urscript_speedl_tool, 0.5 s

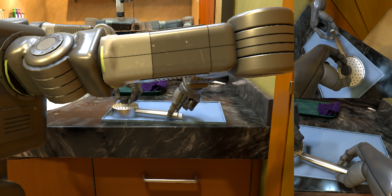R 71 293 850, -46 87 18, 37 0 93, 19, tips 16 27 125, 23 60 125, 7 62 125, -10 43 56, -22 42 51. L -85 256 912, -15 99 7, -91 -16 38, 35, tips 15 -22 124, 24 -72 126, 6 -71 125, -10 -40 64, -21 -39 59. Base. Camera 322, -1 27 96, 100 4 0

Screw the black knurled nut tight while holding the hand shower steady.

speedl(in_tool([0.000, 0.000, 0.000, 0.00, 0.00, 0.00]), a=5) # right
rq_move(245) # right
set_thumb([0.000, 0.000, 0.000]) # right
set_index([0.000, 0.000, 0.000]) # right
set_middle([0.000, 0.000, 0.000]) # right
set_ring([0.000, 0.000, 0.000]) # right
set_little([0.000, 0.000, 0.000]) # right
speedl(in_tool([0.001, -0.001, 0.002, -0.01, 0.29, -1.70]), a=5) # left
rq_move(162) # left
set_thumb([0.000, 0.000, 0.000]) # left
set_index([0.000, 0.000, 0.000]) # left
set_middle([0.000, 0.000, 0.000]) # left
set_ring([0.000, 0.000, 0.002]) # left
set_little([0.000, 0.000, 0.000]) # left
set_base([0.000, 0.000, 0.000])
